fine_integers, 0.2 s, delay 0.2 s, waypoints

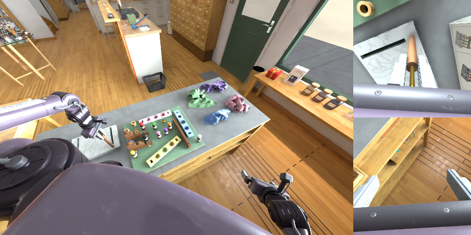R 370 -259 193, 64 0 -77, 1 -100 0, 110. L 245 569 176, 0 0 -100, -93 -38 0, 17. Base. Camera 120 34 790, 56 25 -79, 41 -91 0
36979,-25861,19316,29499,114,10742,11000,24501,56906,17619,26086,-17495,75,1651,0,0,0

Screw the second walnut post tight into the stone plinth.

37004,-25899,19294,29504,181,10770,11000,24480,56851,17557,16195,-26970,104,39,2,11,-4
